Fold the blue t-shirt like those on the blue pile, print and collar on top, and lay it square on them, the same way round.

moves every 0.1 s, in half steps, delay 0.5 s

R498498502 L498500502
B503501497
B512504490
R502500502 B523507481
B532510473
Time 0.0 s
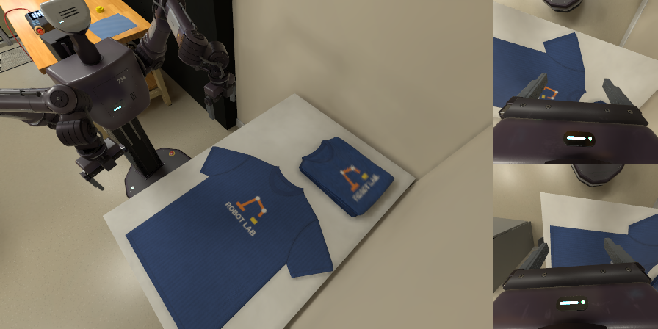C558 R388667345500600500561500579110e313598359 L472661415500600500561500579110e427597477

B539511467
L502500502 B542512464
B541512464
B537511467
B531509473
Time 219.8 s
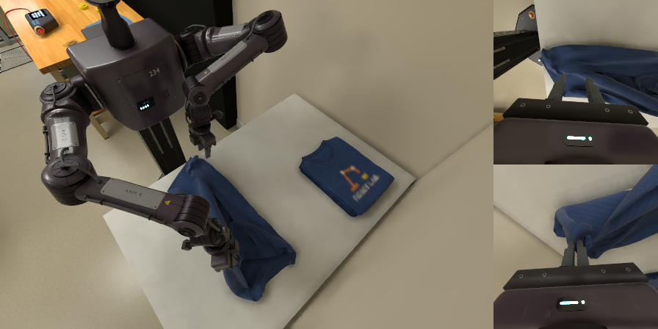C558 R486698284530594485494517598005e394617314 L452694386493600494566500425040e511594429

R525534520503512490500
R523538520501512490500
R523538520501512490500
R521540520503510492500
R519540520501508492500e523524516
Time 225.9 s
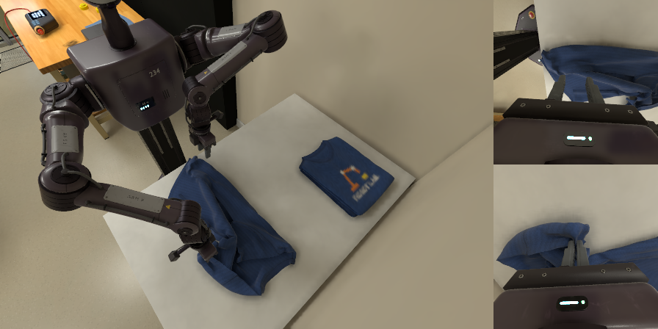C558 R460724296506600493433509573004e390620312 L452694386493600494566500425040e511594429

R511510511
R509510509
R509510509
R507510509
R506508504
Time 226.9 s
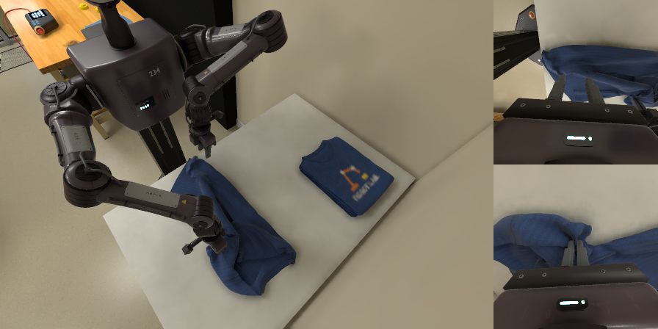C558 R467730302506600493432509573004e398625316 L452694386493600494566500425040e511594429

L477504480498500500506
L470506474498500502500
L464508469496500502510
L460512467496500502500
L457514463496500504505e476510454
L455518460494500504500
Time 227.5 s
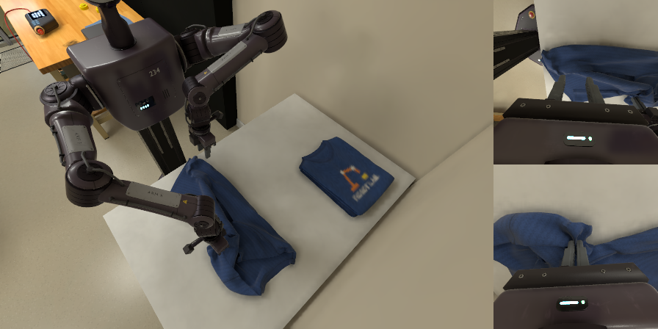C558 R468730302506600493432509573004e398625316 L451694385493600494566500425040e511594427

L453522458494500504505
L451526458494500504500
L451528458494500504506
L453532458494500504500
L455534460492500503505e465526459
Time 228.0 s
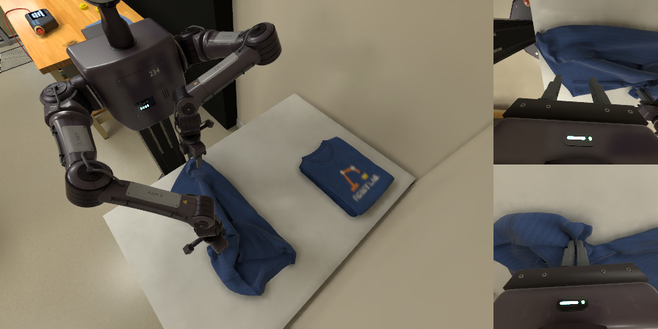C558 R468730302506600493432509573004e398625316 L441697376491599491566499425054e505596415

L457534463492500503500
L459534465494500504500
L462538467496500502500
L464540469496500502503
L468540473496498502500
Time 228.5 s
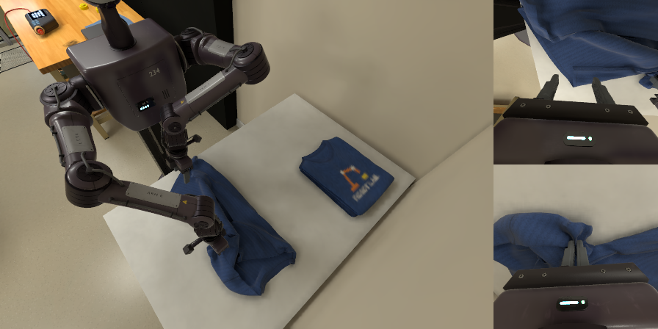C558 R468730302506600493432509573004e398625316 L428705364488598486566497425065e496604402

L472540478496498502500
L475538480
L479536484498500502500e477524486
L485530487e483522489
L489524491e492528495
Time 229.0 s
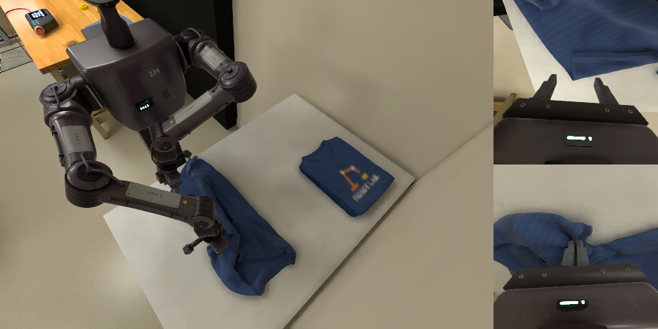C558 R468730302506600493432509573004e398625316 L417716353486597481566495425073e487612392

L494512498e500522500
L498502502498498500500
hold
hold
L500504502
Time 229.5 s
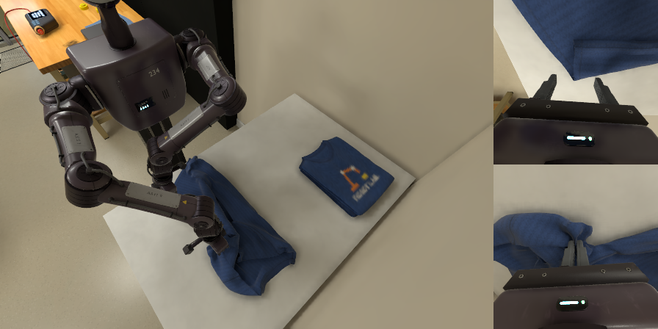C558 R468730302506600493432509573004e398625316 L411726347485597479567494426073e479620387

L500510502
L498514502
L498518500
L498520500
L498518502e500524502
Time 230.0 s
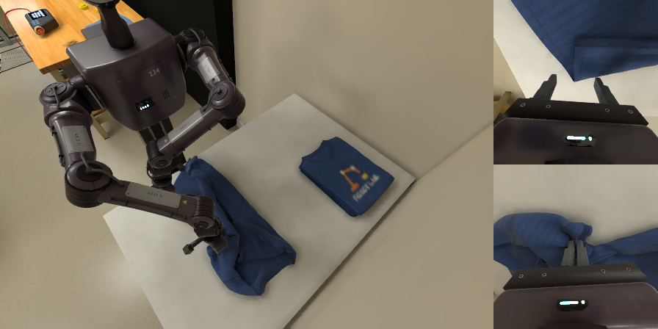C558 R468730302506600493432509573004e398625316 L410728347485596478567494426073e479623387

L498516502e508530507
L498512502e508526507
hold
L500506502500500500495
L502506500
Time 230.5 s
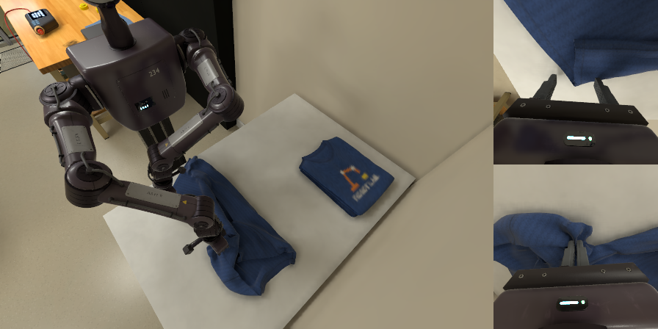C558 R468730302506600493432509573004e398625316 L409733346485597478567494426073e478627387

L504504498498500500488
L508504495
L509504493498500498492
L511504491
L509504493496498496493
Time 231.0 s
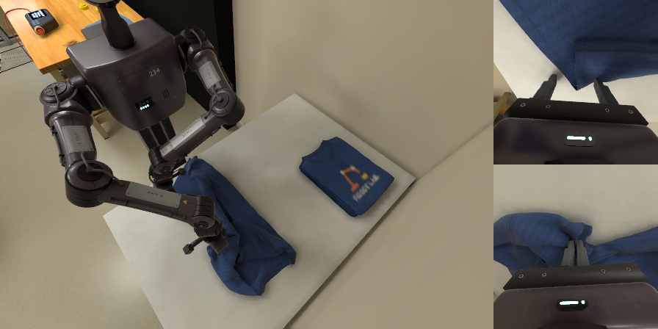C558 R468730302506600493432509573004e398625316 L409735346485596478567494426073e479631388

L511504491
L511504491496498498492
L513504489
L511504491496498496492
L513504489
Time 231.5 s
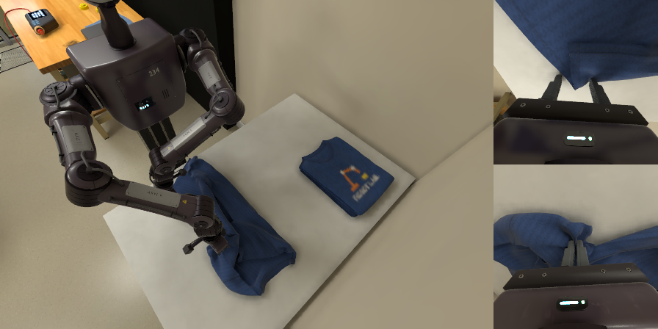C558 R468730302506600493432509573004e398625316 L410735345485596478567494426054e479631388

L509504493494498496493
L511504491
L509504493496498496493
L511504491496498496500
L508504495498500498493
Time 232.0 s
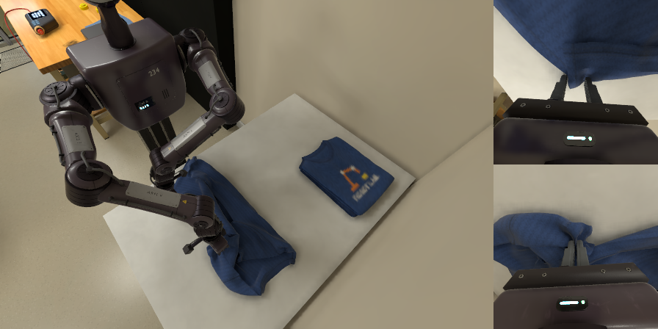C558 R468730302506600493432509573004e398625316 L411735343487596476567491427032e479631388

L511506493
L508506495498500500495
L511506493
L508508497
L510508495
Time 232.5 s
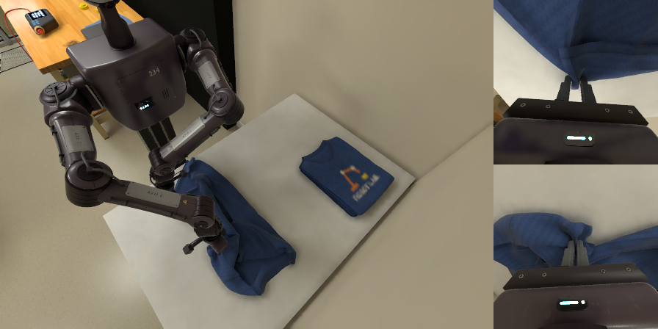C558 R468730302506600493432509573004e398625316 L413735342490596474568487427019e478631387

L511508493
hold
hold
L508508497
hold
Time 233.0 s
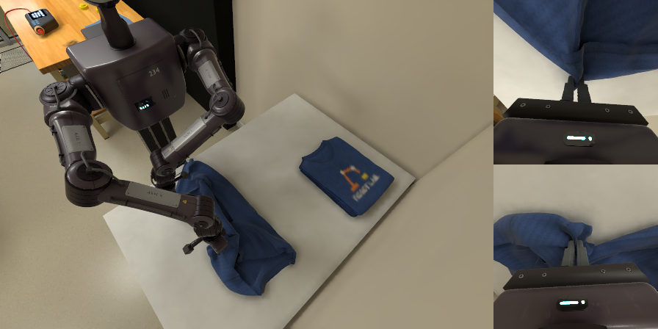C558 R468730302506600493432509573004e398625316 L414735340489596472568487427007e479630388

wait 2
L506504498500500498500
L504500502502500500500
L500494506
L495490510502502502500
L491486513502504502500
L489486517502504502500e498486498
L486490519504502504500e502492500
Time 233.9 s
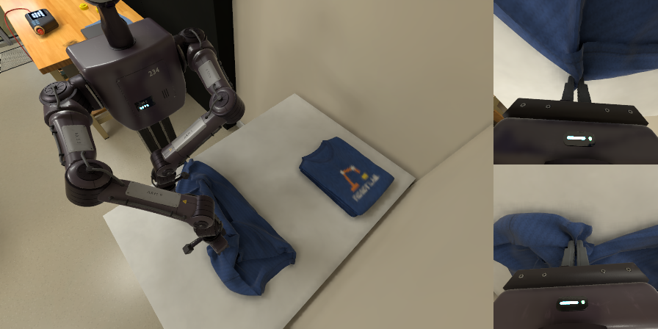C558 R467730302506600493432509573004e398625316 L414735340489596473567487427006e479630388

L486492519504502504500
R498498500 L486494521504502504500
R496496498 L486496523506500506500
R494494498 L484498525506500506500
R492492497 L484498527506500506500
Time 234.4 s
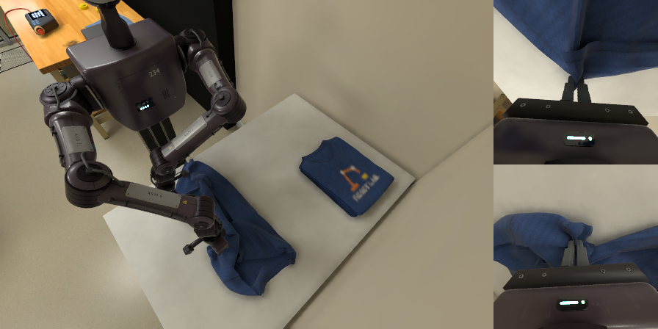C558 R468730302506600493432509573004e398625316 L413732342487596475566490426006e480628388

R490492493 L482496531505500508500
R491492491 L484496531505500508500
R490492493 L484498531504500506500
R489494493 L484498529504500506500e508504505
R489494491 L484498529506500506500e508504505
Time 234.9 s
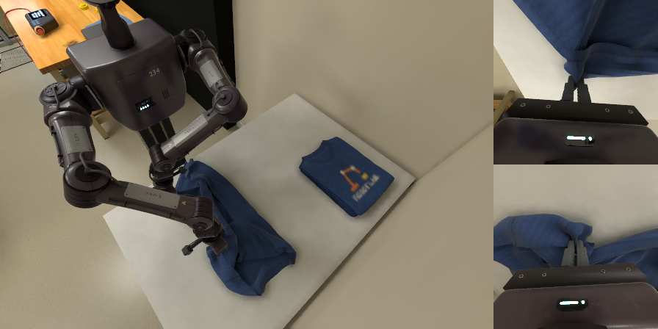C558 R467730301506600493432509573004e398625316 L409731347482596480566497425006e481629389

R489496491 L486500529506500506500e508504505
R489498491 L486500529506500506500
R487500493 L488500527504500504500
R489498491 L488500525504500504500
R489498491 L488502525504500506500
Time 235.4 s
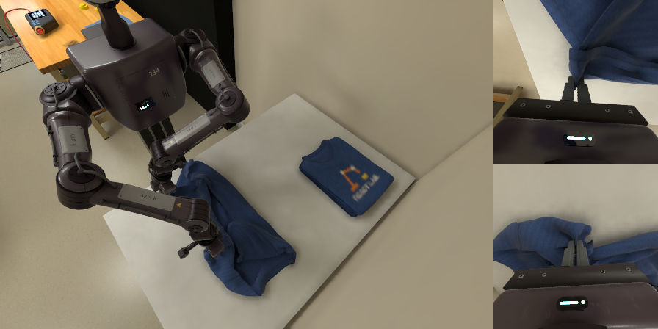C558 R464728298506600493432509573004e395624314 L404731355475596484566504425006e483631390

R489500493 L488502523504500506500
R490502493 L490500521504500504500
R490500493 L490500519
R490500495 L493502517502500502500
R492500497 L493502515502500502500
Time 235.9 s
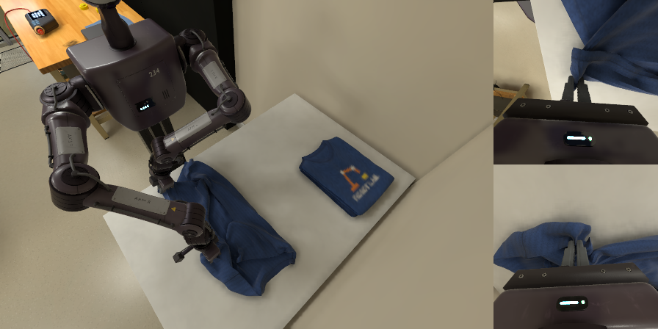C558 R461728295506600493432509573004e392623313 L400731362471595489565511425006e484633391

R494500498 L495500514502500502500
L497500508502500502500
L500500504
R500500504
hold
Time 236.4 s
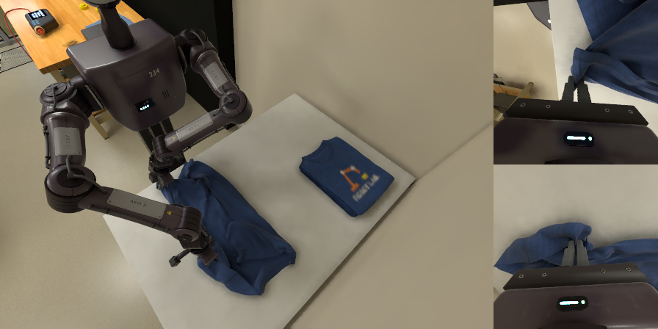C558 R459729293506600493432509573004e390623312 L398732367467594491565516426006e485635392

hold
hold
R500496504
R502496504
R502498504
